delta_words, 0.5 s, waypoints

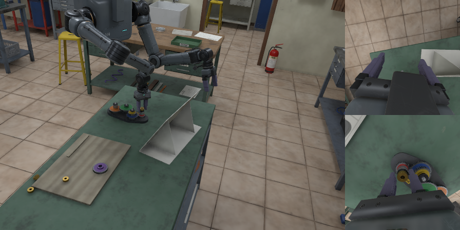R -116 945 1536, 0 100 0, -85 0 -52, 36. L 312 805 1622, 27 94 -21, -61 0 -79, 94. Base. Camera 1031, 4 54 84, 100 -8 0

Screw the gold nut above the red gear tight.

R right 0 ccw 68 L right 0
